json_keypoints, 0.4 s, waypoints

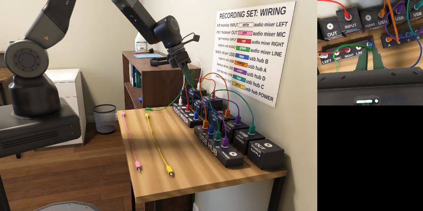R 598 -184 949, 32 -30 -90, -47 -87 13, 11. Base. Camera 19 -835 1153, 52 79 -34, 84 -55 0
{"arm": {"points": [559.9, -147.9, 1057.3, 605.0, -171.0, 947.5, 590.4, -198.0, 951.5]}, "base": [0.0, 0.0, 0.000]}

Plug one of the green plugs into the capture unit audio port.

{"arm": {"points": [634.1, -203.2, 1000.7, 687.2, -227.1, 895.3, 676.2, -243.8, 895.4]}, "base": [-0.1, -0.1, 0.000]}
